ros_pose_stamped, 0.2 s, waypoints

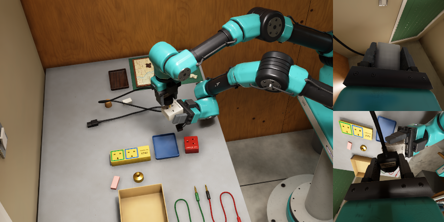R 774 -38 276, 1 -1 -100, -91 -41 0, 46. L 760 -33 191, 83 37 42, -41 91 -1, 55. Camera 904 1068 1386, -8 -68 -73, -99 16 -5
right_pose: {position: {x: 0.7739, y: -0.0382, z: 0.2764}, orientation: {x: 0.839, y: -0.544, z: 0.005, w: 0.002}}
right_gripper: {position: 0.0460}
left_pose: {position: {x: 0.7595, y: -0.0332, z: 0.1905}, orientation: {x: -0.115, y: 0.526, z: 0.173, w: 0.825}}
left_gripper: {position: 0.0548}

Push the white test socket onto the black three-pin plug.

right_pose: {position: {x: 0.7621, y: -0.0332, z: 0.2683}, orientation: {x: 0.832, y: -0.555, z: 0.001, w: 0.004}}
right_gripper: {position: 0.0370}
left_pose: {position: {x: 0.7595, y: -0.0330, z: 0.1907}, orientation: {x: -0.115, y: 0.526, z: 0.173, w: 0.825}}
left_gripper: {position: 0.0449}
